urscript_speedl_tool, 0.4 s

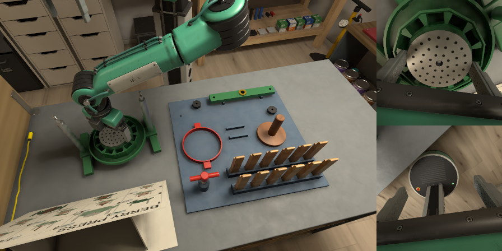R -378 354 667, 0 100 0, -95 0 30, 110. L -258 600 386, 1 100 1, 91 0 -42, 101. Base. Camera 684, -1 83 56, 100 2 0

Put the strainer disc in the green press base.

speedl(in_tool([0.000, 0.000, 0.000, 0.00, 0.00, 0.00]), a=5) # right
rq_move(0) # right
speedl(in_tool([0.001, 0.000, 0.002, 0.00, 0.00, 0.00]), a=5) # left
rq_move(44) # left
set_base([0.000, 0.000, 0.000])
